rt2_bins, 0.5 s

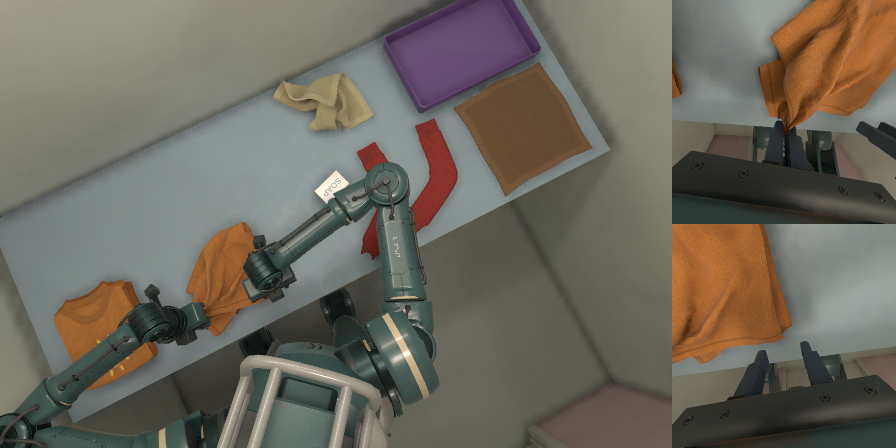R 273 -27 865, -16 8 -98, 1 -100 -8, 45. L 275 154 891, -18 -19 -96, 0 -98 20, 4. Base. Camera 207 -154 2061, 12 -6 -99, -45 -89 0

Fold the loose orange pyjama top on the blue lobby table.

0 126 137 112 128 129 128 150 127 118 119 135 128 128 249 128 128 128
